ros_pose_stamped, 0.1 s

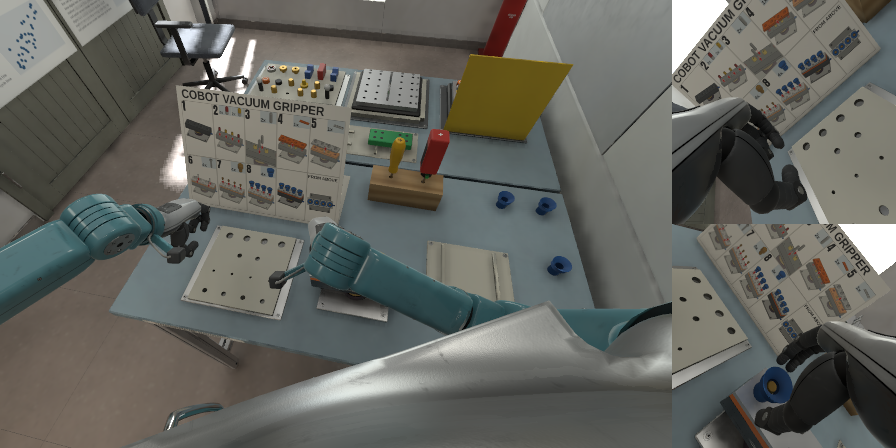R 368 -80 135, 0 0 -100, 98 -17 0, 59, tips 15 10 124, 24 84 125, 7 84 125. L 481 151 138, 0 0 -100, -88 47 0, 14, tips 17 -26 106, 17 -68 108, 6 -44 74. Base. Head -17 56. Camera 88 -21 673, 53 -17 -83, -30 -96 0
right_pose: {position: {x: 0.3683, y: -0.0799, z: 0.1346}, orientation: {x: -0.766, y: -0.642, z: -0.001, w: 0.000}}
right_gripper: {position: 0.0593}
right_thumb: {thumb_x: 0.0146, thumb_y: 0.0097, thumb_z: 0.1242}
right_index: {index_x: 0.0241, index_y: 0.0836, index_z: 0.1254}
right_middle: {middle_x: 0.0071, middle_y: 0.0844, middle_z: 0.1250}
left_pose: {position: {x: 0.4805, y: 0.1506, z: 0.1383}, orientation: {x: 0.516, y: -0.857, z: -0.002, w: 0.000}}
left_gripper: {position: 0.0143}
left_thumb: {thumb_x: 0.0170, thumb_y: -0.0264, thumb_z: 0.1061}
left_index: {index_x: 0.0175, index_y: -0.0678, index_z: 0.1077}
left_middle: {middle_x: 0.0065, middle_y: -0.0437, middle_z: 0.0737}
base: {forward: 0.0000, left: 0.0000, turn_left: 0.000}
head: {pan: -0.301, tilt: 0.977}

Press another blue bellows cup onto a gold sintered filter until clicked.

right_pose: {position: {x: 0.3680, y: -0.0840, z: 0.1536}, orientation: {x: -0.769, y: -0.639, z: -0.001, w: 0.000}}
right_gripper: {position: 0.0672}
right_thumb: {thumb_x: 0.0149, thumb_y: 0.0050, thumb_z: 0.1241}
right_index: {index_x: 0.0238, index_y: 0.0877, index_z: 0.1253}
right_middle: {middle_x: 0.0069, middle_y: 0.0876, middle_z: 0.1249}
left_index: {index_x: 0.0172, index_y: -0.0676, index_z: 0.1072}
left_middle: {middle_x: 0.0065, middle_y: -0.0437, middle_z: 0.0738}
base: {forward: 0.0000, left: -0.0001, turn_left: 0.000}
head: {pan: -0.298, tilt: 0.975}
